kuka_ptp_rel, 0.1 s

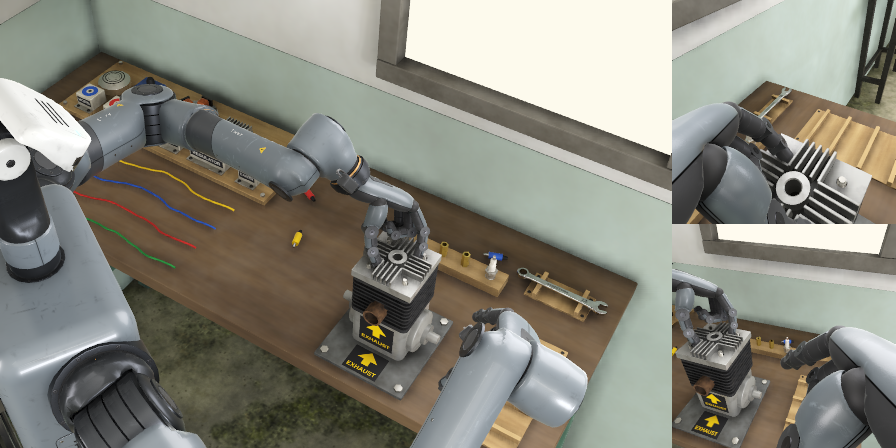R joints 21 72 6 109 111 -81 15, 514 -276 280, -27 49 -83, 88 48 0, 71, tips 16 -13 122, 29 105 124, 6 44 75, -13 40 66. L joints 58 49 -51 118 55 -69 79, 565 -23 202, -12 -43 -89, -99 13 8, 34, tips 17 -12 123, 27 -81 125, 6 -44 75, -13 -40 66. Torso joints 608. Base. Camera 13 -780 1219, 35 60 -72, 87 -48 2

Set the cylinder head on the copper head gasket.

R: GRIP(70.7)
L: PTP_REL {A1 0.19, A2 0.08, A3 0.22, A4 -0.03, A5 0.34, A6 -0.17, A7 -0.11}
L: GRIP(47.5)
L: SET_index({index_x 0.0, index_y -1.3, index_z 0.2})
